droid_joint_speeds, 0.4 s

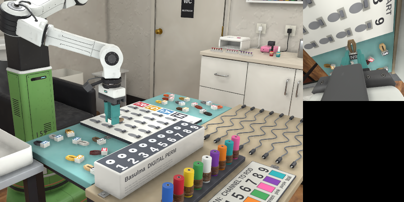R joints 75 78 -118 118 65 -73 -32, 731 -165 78, 0 0 -100, 99 -13 0, 24. Torso joints 530. Base. Camera 1502 -888 494, -60 73 -31, 77 64 2

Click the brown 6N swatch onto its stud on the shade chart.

[-0.46, 0.10, -0.06, -0.06, 0.08, 0.13, -1.20, 1.00, 0.000, 0.000, 0.000, 0.000]
